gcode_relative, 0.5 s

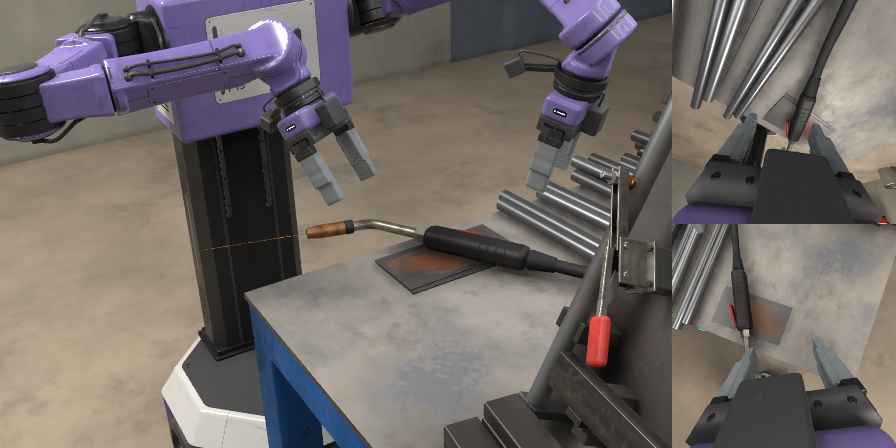R 479 -32 141, 46 27 -85, 50 -86 0, 78. L 609 215 142, -22 -13 -97, 49 -87 1, 74. Camera 1442 -517 633, -80 38 -46, 46 89 -7

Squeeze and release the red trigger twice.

T1 G91 G1 X0.0 Y-0.1 Z0.0
T2 G91 G1 X-0.9 Y2.9 Z2.9
